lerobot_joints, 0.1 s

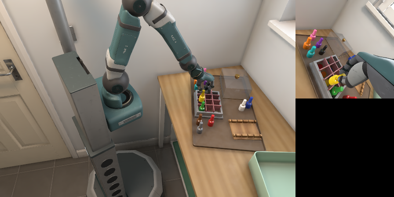R joints 18 13 137 -7 -3, 480 -126 141, 0 -3 -100, 96 -28 1, 5, tips 15 34 124, 21 53 125, 4 56 126. Torso joints 668. Base. Camera -179 -677 908, 36 61 -71, 85 -52 -2
{"j1.pos": 18.5, "j2.pos": 12.6, "j3.pos": 136.7, "j4.pos": -6.9, "j5.pos": -2.6, "grip.pos": 6, "thumb_x.pos": 15.4, "thumb_y.pos": 34.1, "thumb_z.pos": 123.9, "index_x.pos": 21.4, "index_y.pos": 53.0, "index_z.pos": 124.7, "middle_x.pos": 4.4, "middle_y.pos": 56.0, "middle_z.pos": 125.6, "t1.pos": 667.8, "forward.pos": 0.0, "left.pos": 0.0, "turn_left.pos": 0.0}

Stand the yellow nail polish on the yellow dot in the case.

{"j1.pos": 18.4, "j2.pos": 12.7, "j3.pos": 136.7, "j4.pos": -6.9, "j5.pos": -2.5, "grip.pos": 0, "thumb_x.pos": 15.6, "thumb_y.pos": 44.0, "thumb_z.pos": 120.8, "index_x.pos": 20.6, "index_y.pos": 48.2, "index_z.pos": 123.1, "middle_x.pos": 4.4, "middle_y.pos": 49.4, "middle_z.pos": 122.5, "t1.pos": 667.8, "forward.pos": 0.0, "left.pos": 0.0, "turn_left.pos": 0.0}
